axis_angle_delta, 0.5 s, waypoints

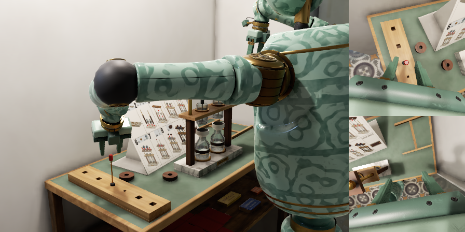R 443 -423 379, 18 0 -98, -1 -100 0, 71. L 544 294 156, 44 -25 -86, -50 -87 0, 40. Base. Camera -297 960 564, 63 -73 -27, -76 -65 -2

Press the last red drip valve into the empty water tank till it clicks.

right position: 0.0 0.0 0.0; rotation: -0.13 0.98 0.14 0.4
left position: 0.4 -0.3 -2.7; rotation: -0.86 -0.46 -0.20 0.2
base: 0.0 0.0 0.0
